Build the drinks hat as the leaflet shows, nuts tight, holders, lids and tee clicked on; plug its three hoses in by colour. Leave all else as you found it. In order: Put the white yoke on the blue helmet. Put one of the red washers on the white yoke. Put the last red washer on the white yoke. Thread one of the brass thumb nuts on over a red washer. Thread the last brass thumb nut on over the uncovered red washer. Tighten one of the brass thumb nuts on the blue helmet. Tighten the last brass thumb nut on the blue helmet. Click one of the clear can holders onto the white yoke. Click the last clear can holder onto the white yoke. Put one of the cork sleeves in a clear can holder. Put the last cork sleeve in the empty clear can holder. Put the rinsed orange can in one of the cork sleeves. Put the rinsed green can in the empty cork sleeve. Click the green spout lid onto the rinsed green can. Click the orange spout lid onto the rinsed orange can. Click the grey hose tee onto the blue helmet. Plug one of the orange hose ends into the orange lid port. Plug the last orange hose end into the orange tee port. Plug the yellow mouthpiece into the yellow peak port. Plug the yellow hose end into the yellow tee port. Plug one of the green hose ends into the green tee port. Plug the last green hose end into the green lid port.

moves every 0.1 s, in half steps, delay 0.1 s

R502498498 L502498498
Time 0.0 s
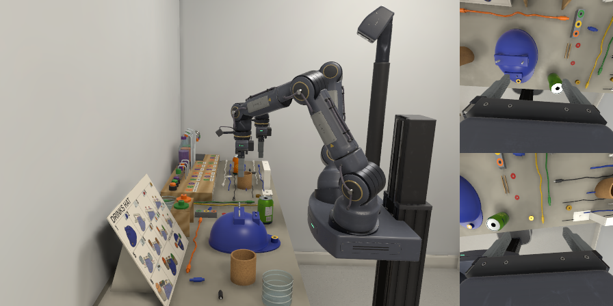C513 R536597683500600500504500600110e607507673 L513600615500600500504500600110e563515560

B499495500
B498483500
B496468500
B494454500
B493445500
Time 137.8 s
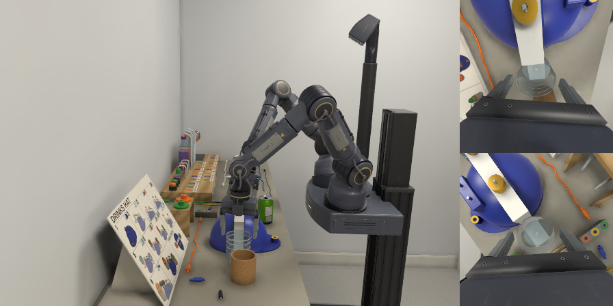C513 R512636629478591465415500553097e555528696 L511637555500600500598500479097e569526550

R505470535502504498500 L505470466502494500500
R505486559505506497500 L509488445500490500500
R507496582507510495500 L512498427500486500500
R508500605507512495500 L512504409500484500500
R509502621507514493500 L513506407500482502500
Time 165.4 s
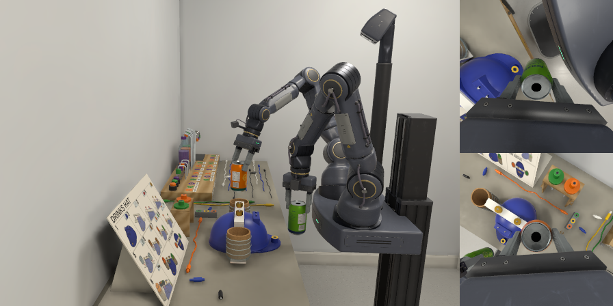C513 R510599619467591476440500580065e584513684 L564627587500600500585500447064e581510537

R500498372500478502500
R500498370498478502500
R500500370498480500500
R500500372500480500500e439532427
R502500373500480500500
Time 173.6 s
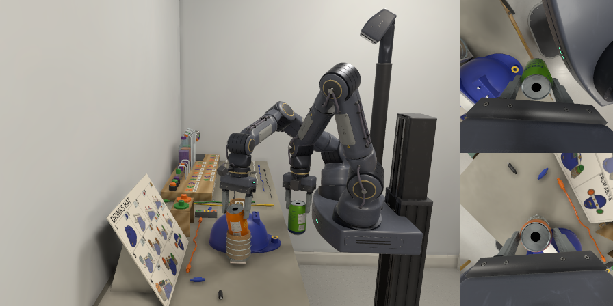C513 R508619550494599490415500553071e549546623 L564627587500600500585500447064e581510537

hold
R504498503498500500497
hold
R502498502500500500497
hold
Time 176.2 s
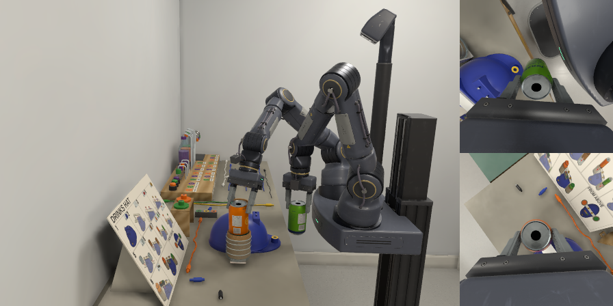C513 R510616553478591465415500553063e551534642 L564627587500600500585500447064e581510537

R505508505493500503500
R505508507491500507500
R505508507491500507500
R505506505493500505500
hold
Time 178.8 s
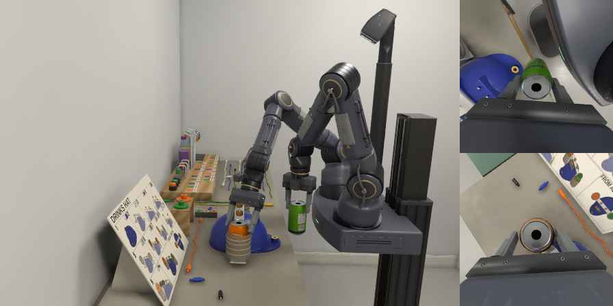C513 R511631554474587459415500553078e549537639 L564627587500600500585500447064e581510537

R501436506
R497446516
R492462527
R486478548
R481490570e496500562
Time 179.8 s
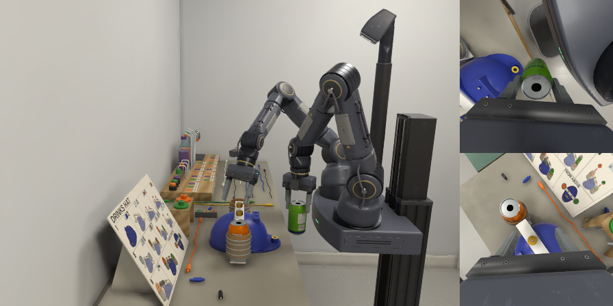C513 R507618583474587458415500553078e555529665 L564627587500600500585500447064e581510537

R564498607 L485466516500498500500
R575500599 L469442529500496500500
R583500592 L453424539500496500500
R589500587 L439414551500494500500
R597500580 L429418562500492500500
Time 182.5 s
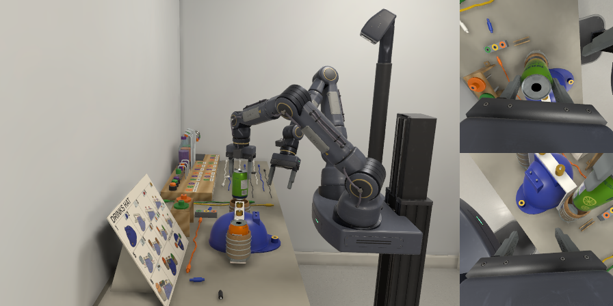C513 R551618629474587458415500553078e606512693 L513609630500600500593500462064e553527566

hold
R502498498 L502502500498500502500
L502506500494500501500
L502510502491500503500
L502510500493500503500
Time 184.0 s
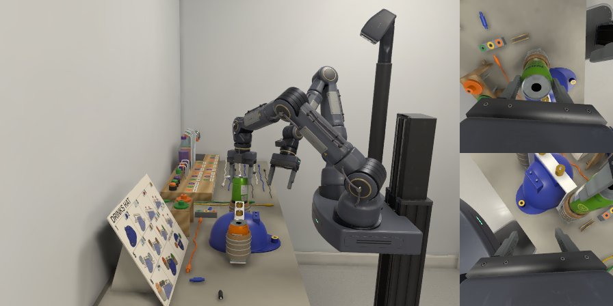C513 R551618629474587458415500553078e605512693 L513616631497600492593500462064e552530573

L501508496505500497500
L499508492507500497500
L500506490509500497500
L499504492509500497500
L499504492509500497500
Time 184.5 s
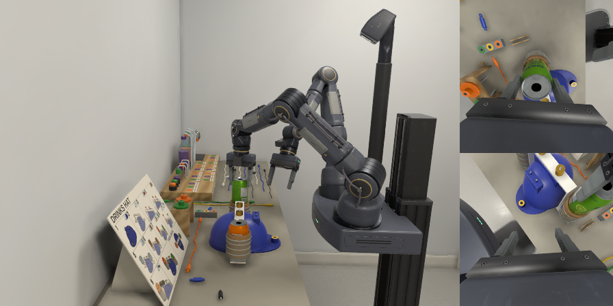C513 R551618629474587458415500553078e605512693 L512618630499600497593500463064e551530570

hold
hold
hold
L502522498
L502546498
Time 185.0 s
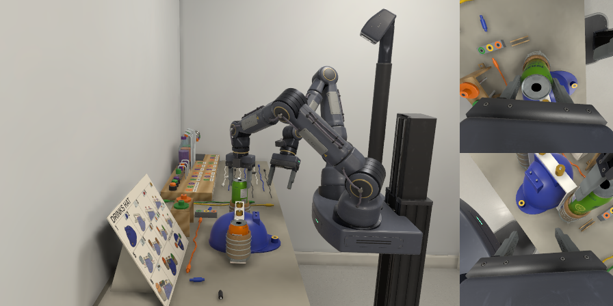C513 R551618629474587458415500553078e605512693 L512619630500600500593500462064e550530568

L500560498
L500554500
L502544498
L502530498
L502514498
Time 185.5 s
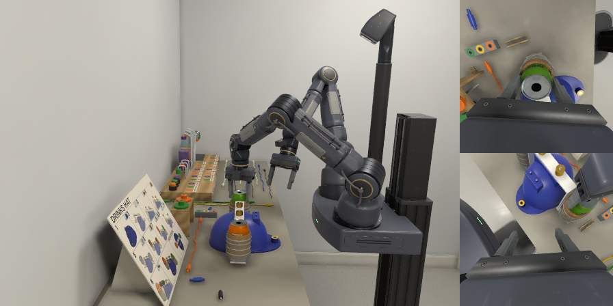C513 R551618629474587458415500553078e605512693 L512632630500600500593500463064e546535570

hold
hold
L502500498500500500514
hold
hold
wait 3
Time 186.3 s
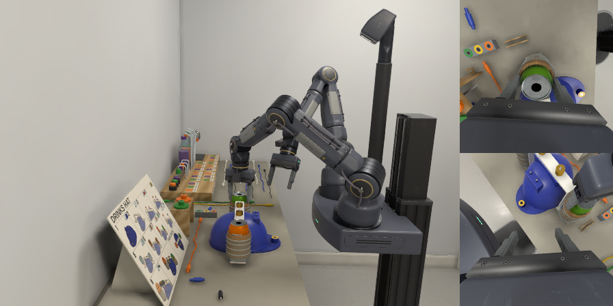C513 R551618629474587458415500553078e605512693 L512634630500600500593500463074e546536571

L500484498
L500464498
L502446498
L503440496
L502444488
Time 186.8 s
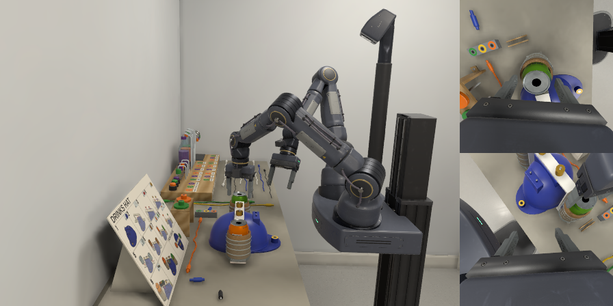C513 R551618629474587458415500553078e605512693 L512628630500600500593500462078e548534569

L501458478
L500474460
L499486441
R488498496500502500497 L500496421
R465498492502506500496 L499498403
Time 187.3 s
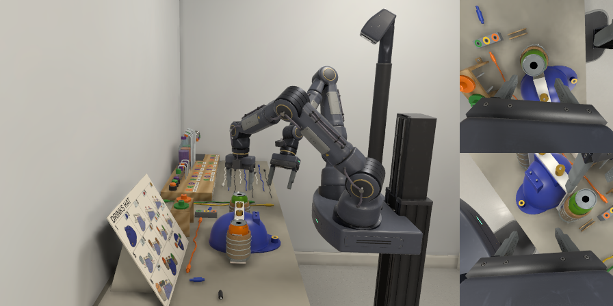C513 R551618629474587458415500553078e605512693 L512618622500600500593500463078e551528562

R435500486502510498500 L498498388
R410500482502514498500 L498500382
R392500479502516498497 L500500387
R386498478504518499500 L501498395
R384498479504520499497 L500498413
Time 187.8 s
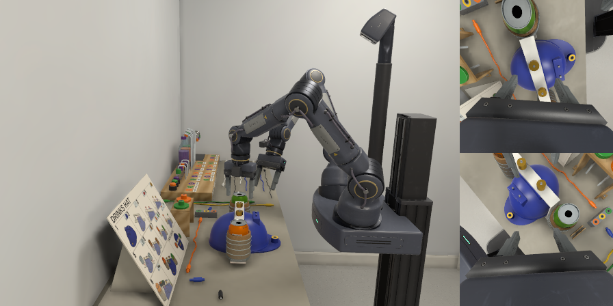C513 R533618625472588462421501561071e589515692 L512618594500600500593500462078e558522543

R384498479502520500500 L500498435
R380500479502520500497 L502500460
R380500479502518498500 L503500482
R380498479502518498497
R384498479502520498500
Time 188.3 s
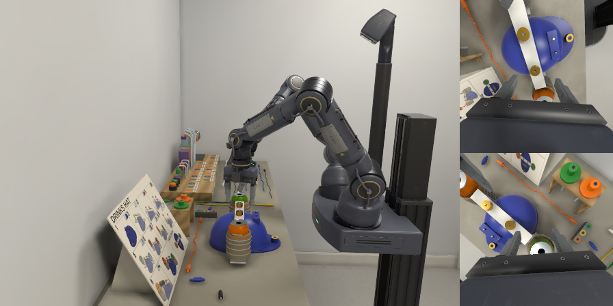C513 R501619619468590470432500573065e567523683 L512619579500600500593500463078e563520535

R384498478502520498497
R380498477502520498500
R384498479502518500497
R392498481500516500500 L502498500
R411498484500514500497
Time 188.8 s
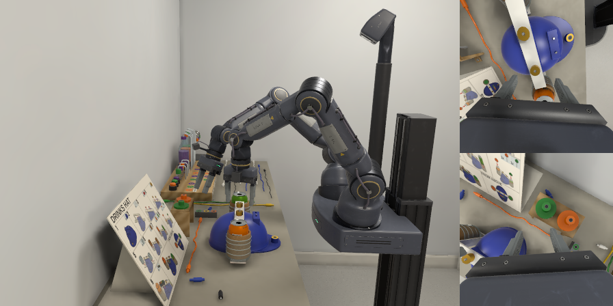C513 R470619613465591478446500584056e549536670 L512619580500600500593500463078e563520535

R431498489500512500500
R457498493500508500497 L502498500
R482498497
R498498500500500502497
R502498500500500502500
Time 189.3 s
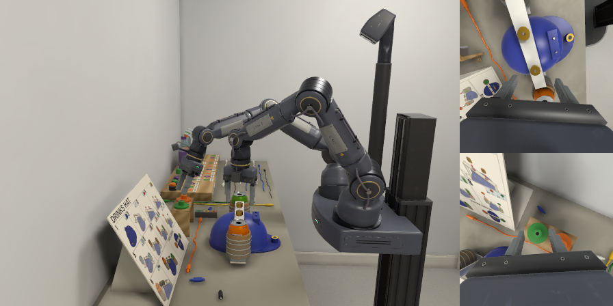C513 R455619610465592481453500588050e541546660 L511618580500600500593500463078e563520535

R502498500500500500497
R502498500
R502498500500500500497
R502508500500500502495
R502526502
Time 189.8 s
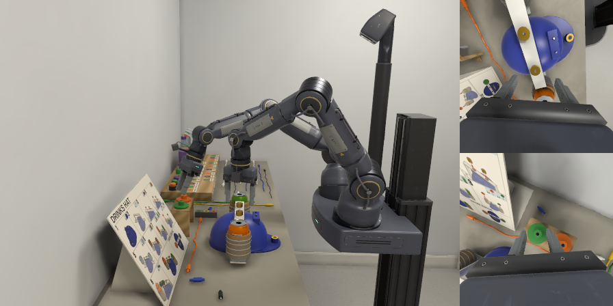C513 R455619610465592481453500588041e541546660 L511618580500600500593500463078e563520535

R502540502e489522506
R502546502
R502540502
R502530502
R504518501
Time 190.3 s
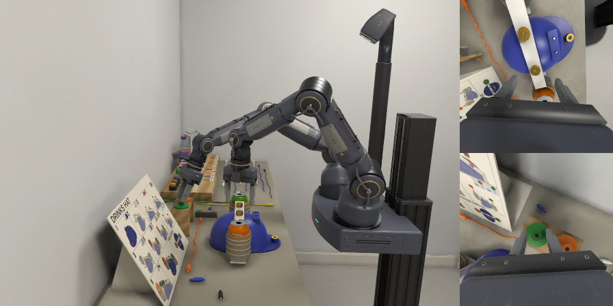C513 R454629611464591481453500588039e539550661 L511618580500600500593500463078e563520535

hold
R502500500
hold
R502498500500500500493
hold
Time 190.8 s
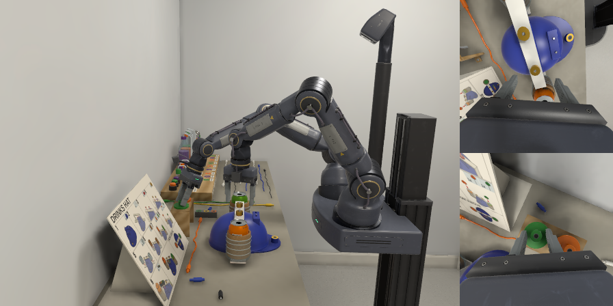C513 R454631611464591481453500588039e539551661 L511618580500600500593500463078e563520535

hold
R502498500500500500493
hold
R502498498500500500493
hold
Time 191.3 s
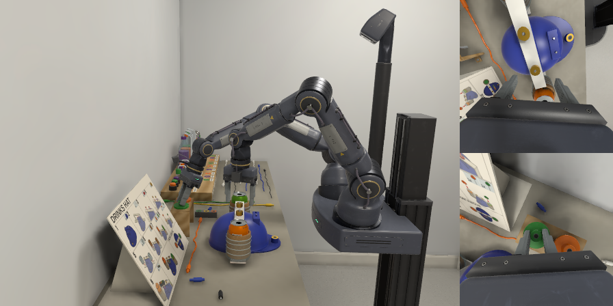C513 R454631611464591481453500588023e539551661 L511618580500600500593500463078e563520535

hold
hold
R502498502500500500493
R502498502500500500504
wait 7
R504498501
hold
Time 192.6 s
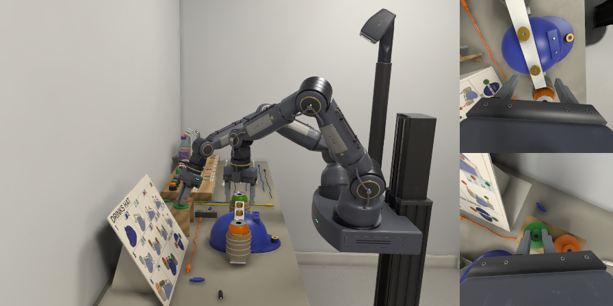C513 R454631611464591481453500588022e539551661 L511618580500600500593500463078e563520535

hold
hold
R502474500
R502446500
R502414500
R504400503 L499498504500498500497
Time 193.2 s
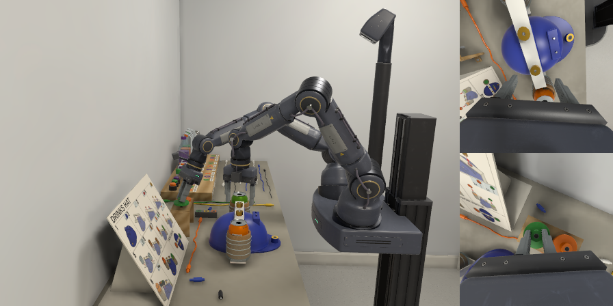C513 R455626611464591481453500588023e540549661 L511618580500600500593500463078e563520535

R502400502 L485498518504490499496
R502414502 L464500537509478497500
R502436511 L442502558513464496500
R502450523 L425502575517454497500
R503466545 L416500584518448499497
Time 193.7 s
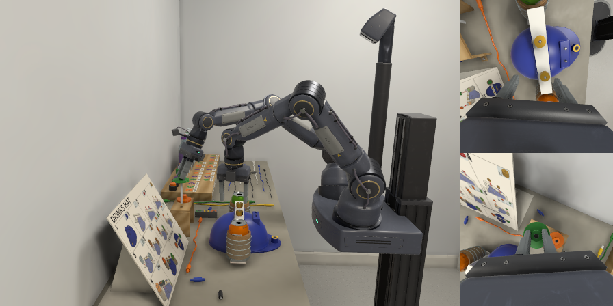C513 R455604611464591481453500588023e544541661 L504619586502600505597499477074e557524539

R504474565 L412500585520446501500
R506478588 L411500587520446503497
R505482606e518496566 L407500586519446505500
R505492618 L405498586521444507497
R505502620 L405498586521444509500
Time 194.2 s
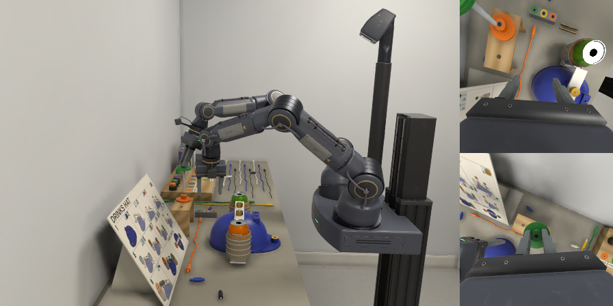C513 R455597630464591481453500588023e548538672 L481619608495598522597499524068e544536552

R505512610 L410498581518448511497
R504518600 L418498572515452510500
R504520578 L434498556513462510497
R503516555 L453498539509472509500
R504508525 L477496519505486507497
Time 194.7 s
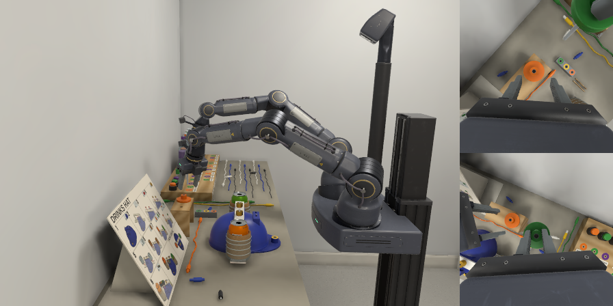C513 R455601658464591481453500588023e553539686 L458619628477593529578499563059e538549569

hold
L500498498502500500497
L503498496500500500500
L502498498500500500497
hold
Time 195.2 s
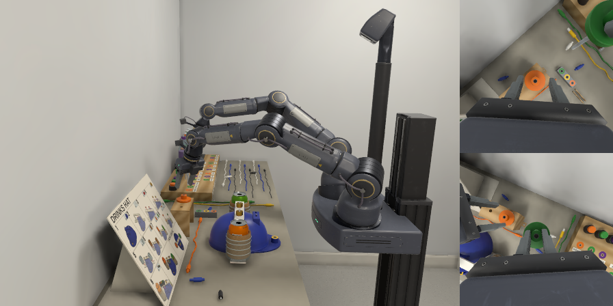C513 R455602661464591481453500588023e553539688 L455619630473592530573500568053e537551572

L502498498500500500497
hold
R503498496 L502498498500500500497
L502498498
L502498498500500500497
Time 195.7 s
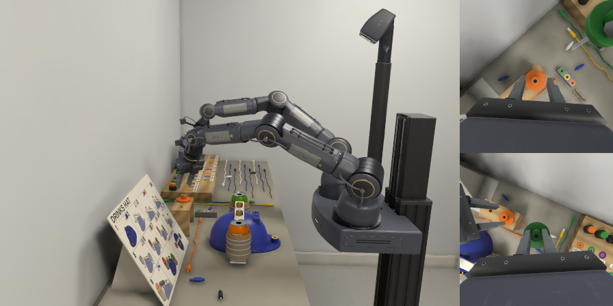C513 R455602661464591481453500588023e553540688 L455619630473592530573500568044e537551572

hold
hold
L503518496
L503536496502500502500
L503548496
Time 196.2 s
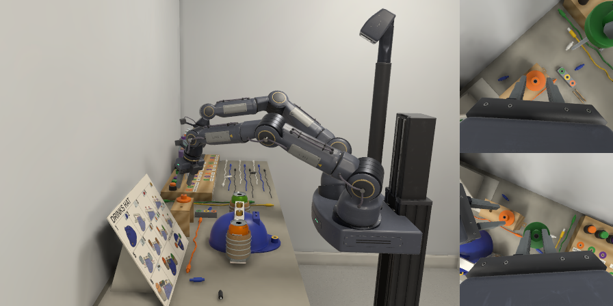C513 R455602661464591481453500588023e553539688 L455620630473592530573500568041e537551572

L503544496500500500497
L503536496500500500497
L500524498
L502512498
hold
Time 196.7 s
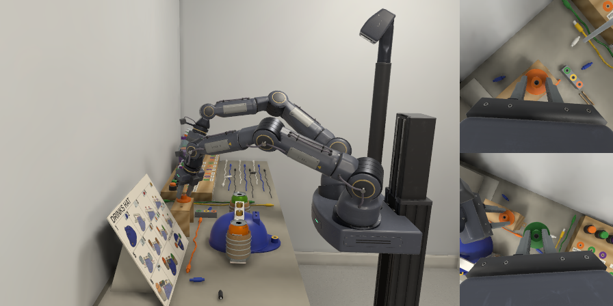C513 R455602661464591481453500588023e553539688 L455631630472591530573500568038e535555572

hold
L502498498500500500493
hold
L502498498500500500493
hold
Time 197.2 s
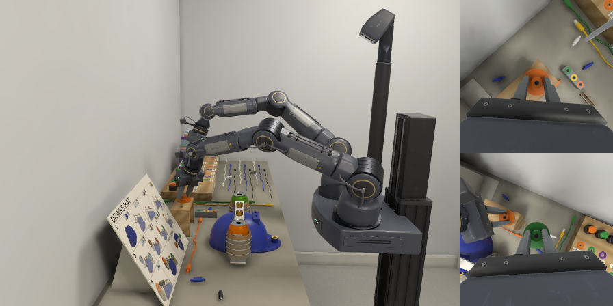C513 R455602661464591481453500588023e553539688 L455631630472591530573500568031e535555572

L502498498500500500493
hold
hold
hold
R520488487500498500500 L502472498500500500493
R540478476500494500500 L502444498500500500504
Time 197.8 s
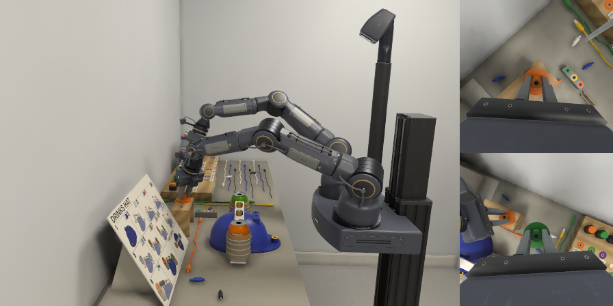C513 R455602661464591481453500588023e553539688 L455631630472591530573500568023e535555572

R563466463500490500500 L504410499
R578464456500486500500 L504396499
R589466447500484500500 L502398498
R594474444500484500500e557460513 L505416497
R596486442500482500500e555464511 L510438487
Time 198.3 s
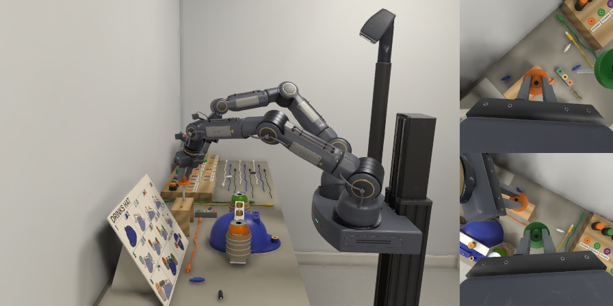C513 R472595652466591478445499583023e565528690 L455610630472591530573500568023e539548572

R598494443500482500500 L518454477
R603502439498482498500 L533466459500498500500
R598510443500482498500 L546472440
R592516446500484498500 L559472420500496500500e544428416
R583518450500486500500 L567470407e555430408
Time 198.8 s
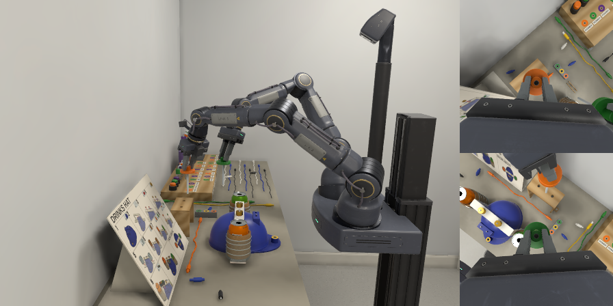C513 R497594637470591473432500574023e580519691 L461599622472591529573500569023e544536564

R565514462500488500500 L572474402500496500500
R547510475500492500500 L576482403
R524506488 L577490401500496498500
R509502493498498500500 L577496397
R502498498 L575502400500496498500
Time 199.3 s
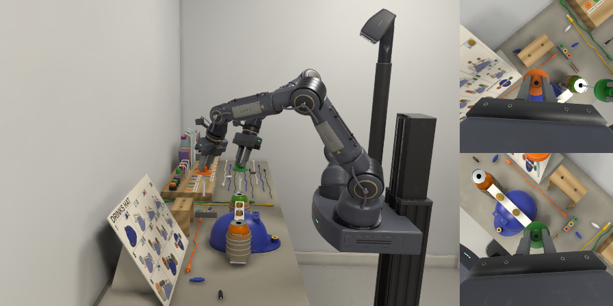C513 R512598629472591470426499568023e586515690 L480593597470591529570500571023e562519542

L576506403
L577508401498496500500
L576512403
L572514406500498500500
L566516415500498498500
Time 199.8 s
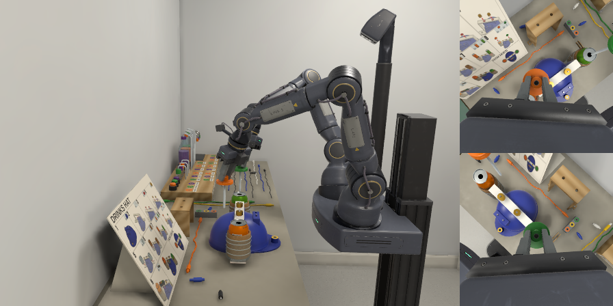C513 R512598629472591469426500567023e586515690 L499595572469591528568501573023e584511528

L553514432500496498500
L538510453
L520504475
L507500491
hold
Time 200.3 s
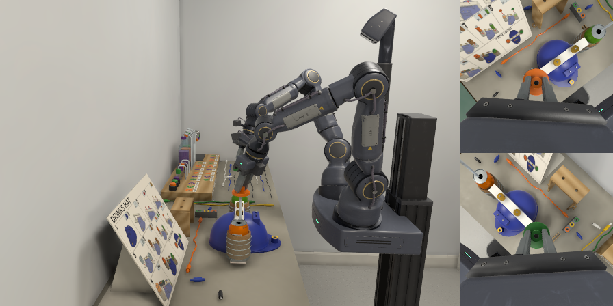C513 R512598629472591469426500567023e586515690 L511598556470591528567500575023e597509524

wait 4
R502500502 L502498502
hold
hold
R502498500
hold
R502504500 L498504498500500502500
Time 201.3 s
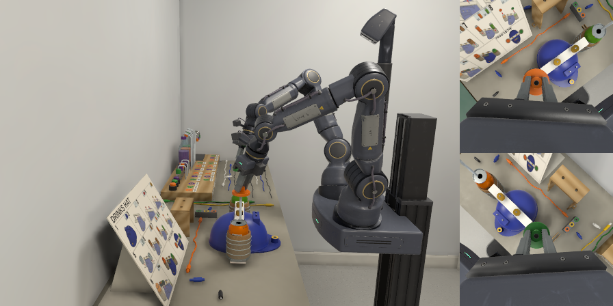C513 R511598629472591469426500567023e586515691 L511598557470591528567500574023e597509524

R502516498 L494514497
R502534498 L494532497
R500550500 L496550497
R500564500 L500564500
R502570500 L502568500
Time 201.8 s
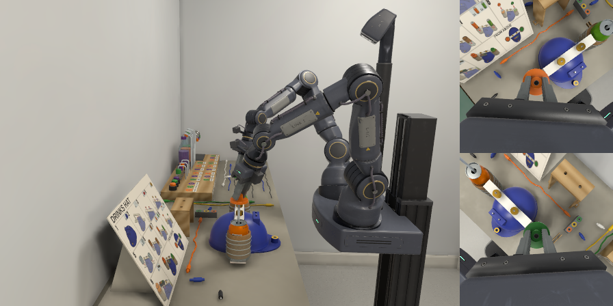C513 R511606629473591469426500567023e583517691 L510607556469591528567500574023e593510524

R504566501 L504566501
R504558501 L502558498
R502544500 L502544500
R502530500 L502530500
R502522500 L502524500
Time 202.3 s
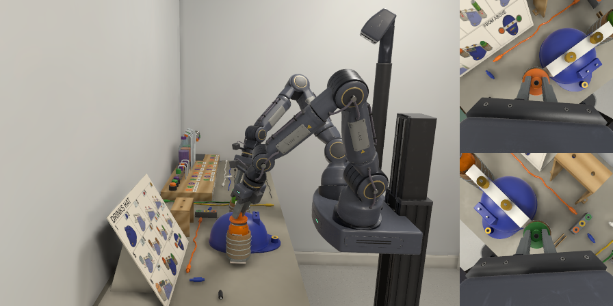C513 R511622629473591469426500567023e574521690 L510622556469591528567500574023e583514522

R504520501 L502522500
R502526500 L502528498
R502530502 L502536498
R504532503 L502540498
hold
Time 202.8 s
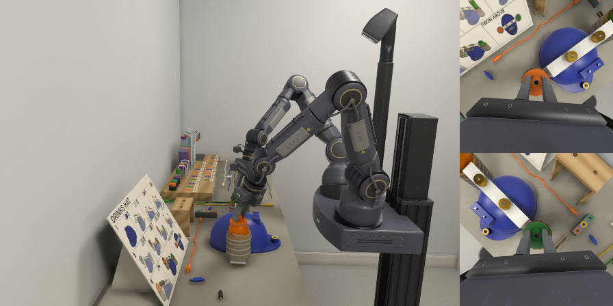C513 R511624628470590468426499567023e572522689 L510623556469591528567500574023e580515521

R502524502 L502532498
R502508502e497508504 L503518496
R502502502 L503510496
R502500502 L500510498
hold
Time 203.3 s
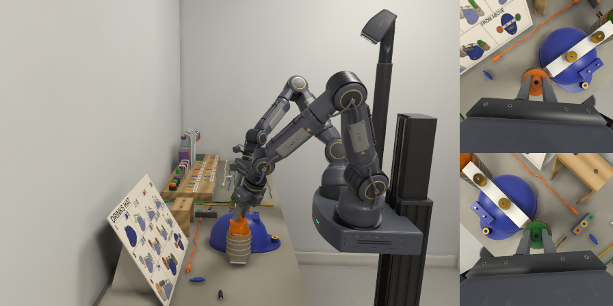C513 R511624628472591469426500567023e572523690 L510623556469591529567499574023e581516521

hold
hold
R502508502 L503516496
R502516502 L503522496
R502522502504500499500 L505530497
R502530502505500497500 L503536496
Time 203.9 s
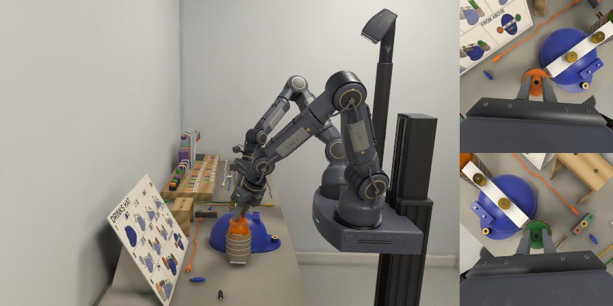C513 R511624629471591469426500567023e572523690 L509623556469590529567499574023e580515521

R502536502 L503542496
R501544504 L503548496
L503550496
R501542504 L503548496
R501534504 L503538496494500497500
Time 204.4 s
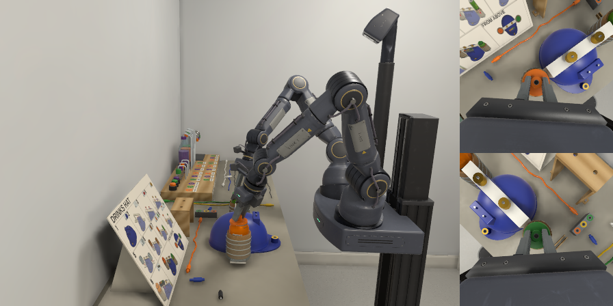C513 R512624628470590469426499567023e571523689 L510623556468590529567500575023e580516520

R494504499500500500500 L494504499500500500500
hold
hold
hold
hold
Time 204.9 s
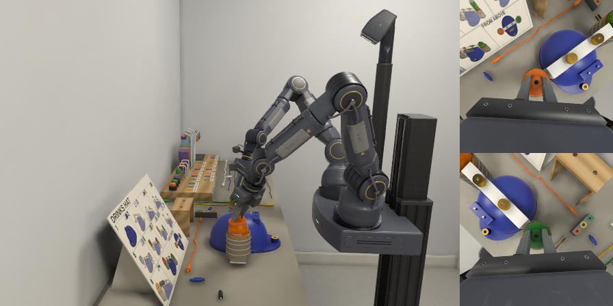C513 R511624628471590468426499567023e572523690 L509623556468590530567499574023e581516520

L500500498
L500496498
L504494499496500499500
L508494499492500497500
hold
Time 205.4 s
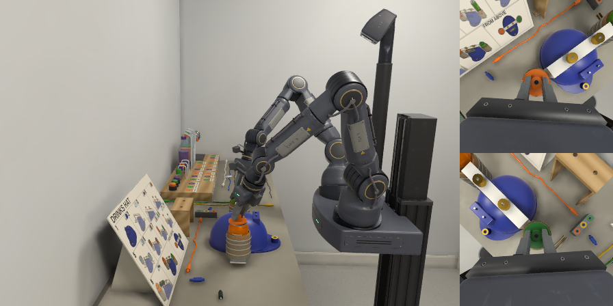C513 R511624628471590468426499567023e572523690 L509622556469591528567500575023e581515521

hold
L502500498
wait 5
L502502500
hold
L502502500
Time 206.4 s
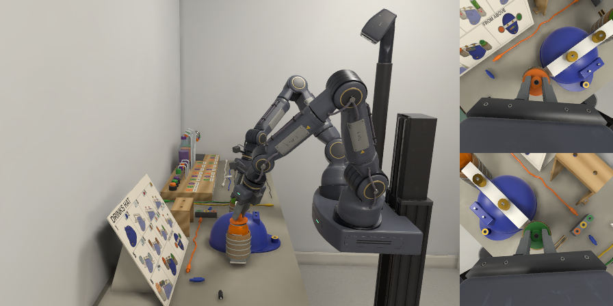C513 R511624628471590468426499567023e572523690 L510622556469591527567501575023e581515522

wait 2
L502502500504500503500
L502502502511500510500
L502502500512500512500
L502502498
L502502500
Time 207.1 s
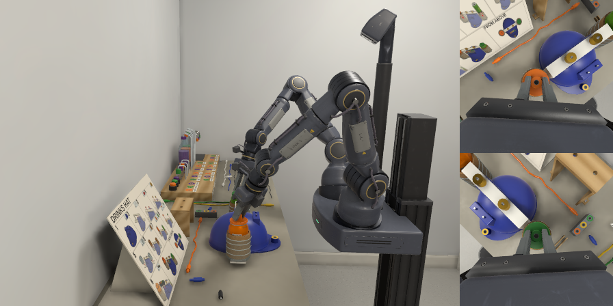C513 R511624628471590468426499567023e572523690 L510623556464588532567500575023e583516519

L502504502
L502506500
L500508500500500502500
L502506500
hold
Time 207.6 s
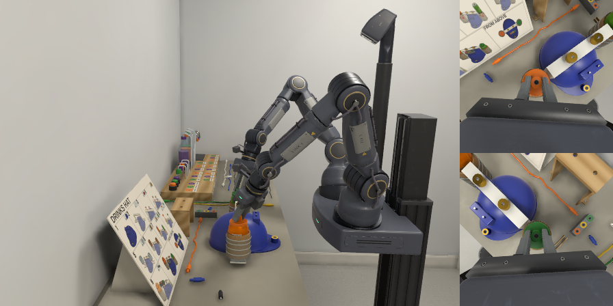C513 R511624628471590468426499567023e572523690 L510624556463587532567500575023e582516518

R502498500500500500500 L500498500
hold
L500500500
hold
hold
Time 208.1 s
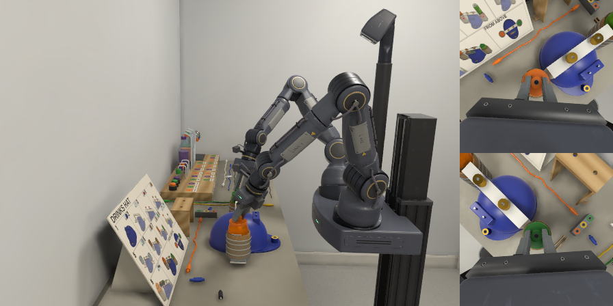C513 R511624628471590468426500567023e572523690 L509624556463587532567500575023e582516518

hold
R500508500 L502508500
R502516500 L502516500
R502524500 L504524501
R500530500 L504532501
R500532500 L502532500
